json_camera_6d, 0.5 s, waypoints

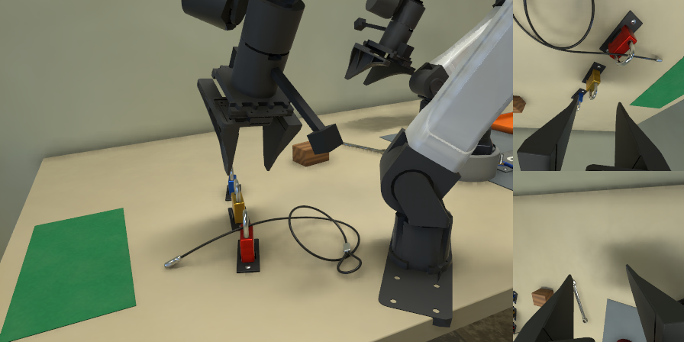R 252 -232 952, -37 84 40, 76 3 64, 75. L -9 -9 491, -25 70 67, -89 10 -44, 54. Camera 280, -6 -92 -38
{"right": {"position": [0.252, -0.232, 0.952], "rotation": [-0.527, -0.543, 0.654, 0.765, 0.033, 0.643], "gripper": 0.075}, "left": {"position": [-0.009, -0.009, 0.491], "rotation": [0.373, 0.705, -0.603, -0.894, 0.099, -0.437], "gripper": 0.054}}

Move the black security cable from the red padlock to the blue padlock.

{"right": {"position": [0.252, -0.232, 0.952], "rotation": [-0.527, -0.543, 0.654, 0.765, 0.033, 0.643], "gripper": 0.075}, "left": {"position": [0.015, -0.001, 0.494], "rotation": [0.023, 0.460, -0.888, -0.971, -0.202, -0.130], "gripper": 0.044}}
